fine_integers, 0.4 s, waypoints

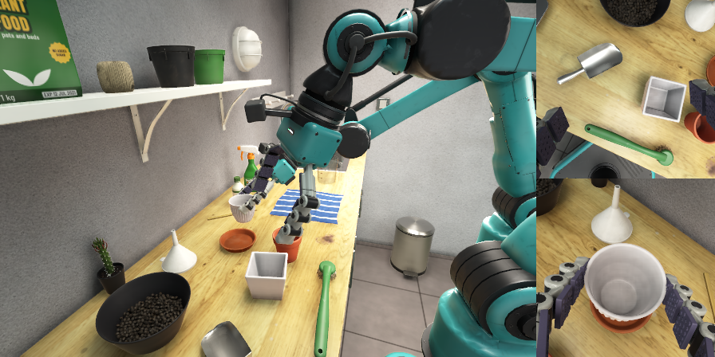R 578 245 145, 41 66 -62, 85 -53 -1, 72. L 317 391 266, 35 26 -90, 88 -42 22, 116. Camera 44 637 470, 69 -63 -37, -69 -73 -5
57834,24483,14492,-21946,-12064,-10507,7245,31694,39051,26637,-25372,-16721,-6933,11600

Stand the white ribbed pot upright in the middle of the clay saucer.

60020,25893,9409,-21872,-12024,-10627,7005,31711,39074,26613,-25369,-16714,-6935,11598
